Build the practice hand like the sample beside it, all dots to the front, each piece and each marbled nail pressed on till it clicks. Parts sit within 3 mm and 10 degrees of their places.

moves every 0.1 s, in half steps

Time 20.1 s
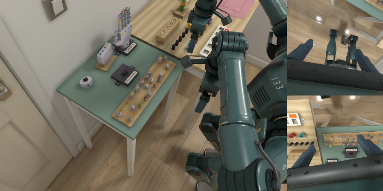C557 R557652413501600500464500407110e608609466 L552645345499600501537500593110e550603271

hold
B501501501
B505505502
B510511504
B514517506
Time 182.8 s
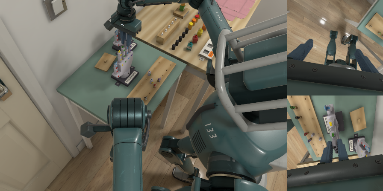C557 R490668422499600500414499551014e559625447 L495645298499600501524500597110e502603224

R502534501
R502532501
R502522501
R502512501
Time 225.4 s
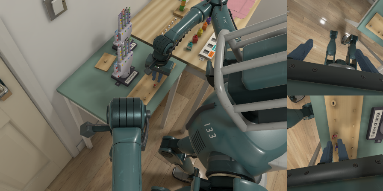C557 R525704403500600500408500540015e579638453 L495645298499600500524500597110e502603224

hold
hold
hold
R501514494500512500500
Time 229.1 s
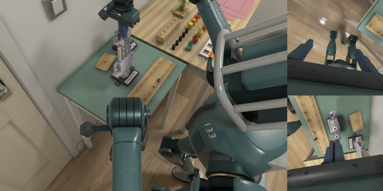C557 R488653417500600500415500553003e555616442 L495645298499600500524500597110e502603224

hold
hold
R502510501
R502522501
R502528501
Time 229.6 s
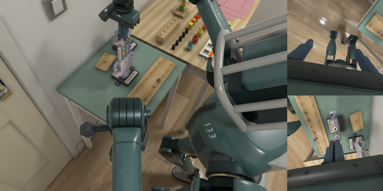C557 R488655417500600500415500553003e556617443 L495645298499600501524500597110e502603224

R500526500
R500520500
R500514500
R500512500
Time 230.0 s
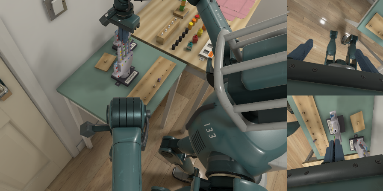C557 R488659417500600500415500553003e556619444 L495645298499600501524500597110e502603224

R500512500
R500512500
R500512500
R500518500
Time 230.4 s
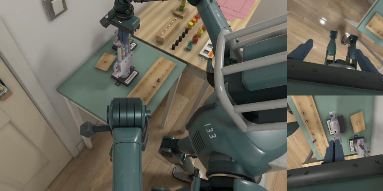C557 R488661416499600500415499553003e556619444 L495645298499600501524500597110e502603224

R500520500
hold
hold
R499514502
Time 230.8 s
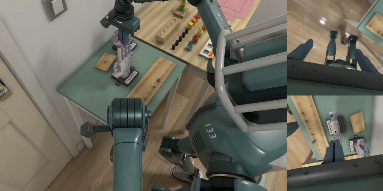C557 R488661416499600501415499553003e556620444 L495645298499600501524500597110e502603224

R499506502
R500500500
R500494500
R500492500
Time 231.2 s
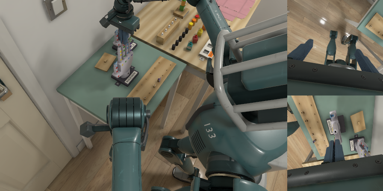C557 R488661417500600500415500553003e556620444 L495645298499600500524500597110e502603224

hold
hold
R499492497500500500512
hold
R500494500
